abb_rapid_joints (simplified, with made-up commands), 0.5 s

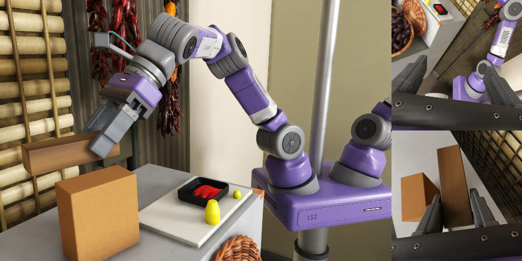R joints 79 15 52 69 125 -53 38, 390 -686 126, 33 -63 -71, -88 -47 0, 44. L joints 14 17 28 77 38 94 114, 388 39 227, -25 -87 -42, -93 11 34, 94. Torso joints 400. Camera 871 -633 266, -94 22 -25, 22 97 0
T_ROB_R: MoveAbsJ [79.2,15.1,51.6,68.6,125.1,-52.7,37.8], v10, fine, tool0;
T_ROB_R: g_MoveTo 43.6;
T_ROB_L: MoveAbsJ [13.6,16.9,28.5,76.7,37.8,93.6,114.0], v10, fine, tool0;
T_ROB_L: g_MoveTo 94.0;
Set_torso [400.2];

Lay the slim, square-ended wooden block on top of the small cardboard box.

T_ROB_R: MoveAbsJ [58.2,24.8,48.3,54.2,111.8,-65.9,43.4], v200, fine, tool0;
T_ROB_R: g_MoveTo 35.7;
T_ROB_L: MoveAbsJ [13.7,16.7,28.5,76.9,37.9,93.6,113.9], v10, fine, tool0;
